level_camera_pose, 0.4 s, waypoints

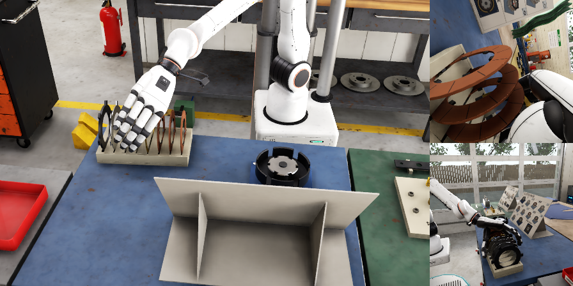R -223 778 1073, -60 79 -9, -2 -14 -99, 136, tips 22 -27 169, 31 143 177, 6 158 173, -18 159 167, -40 156 140. Base. Camera 850, 0 61 79, 100 -1 0
R444695518440579491498486401136t500500500i500500500m500500500r500500500l500500500 B500500500

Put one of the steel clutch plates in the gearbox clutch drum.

R444690519440579491497487401136t500504501i499483503
